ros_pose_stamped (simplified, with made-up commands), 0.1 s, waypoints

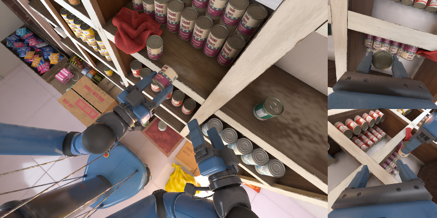R 511 -299 1278, 62 70 -37, -37 67 65, 80. L 541 -124 1298, 99 -8 -9, 8 100 -6, 53. Camera 382 -252 1698, 24 17 -95, 62 -79 1
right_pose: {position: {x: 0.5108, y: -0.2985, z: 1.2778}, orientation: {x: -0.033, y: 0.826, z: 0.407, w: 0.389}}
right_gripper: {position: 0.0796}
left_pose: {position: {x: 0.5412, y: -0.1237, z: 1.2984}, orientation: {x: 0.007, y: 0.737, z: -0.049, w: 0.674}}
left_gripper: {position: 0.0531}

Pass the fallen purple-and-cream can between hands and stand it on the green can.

right_pose: {position: {x: 0.4917, y: -0.2543, z: 1.2738}, orientation: {x: -0.033, y: 0.797, z: 0.503, w: 0.334}}
left_pose: {position: {x: 0.5054, y: -0.1353, z: 1.2783}, orientation: {x: 0.090, y: 0.675, z: -0.150, w: 0.717}}
left_gripper: {position: 0.0430}
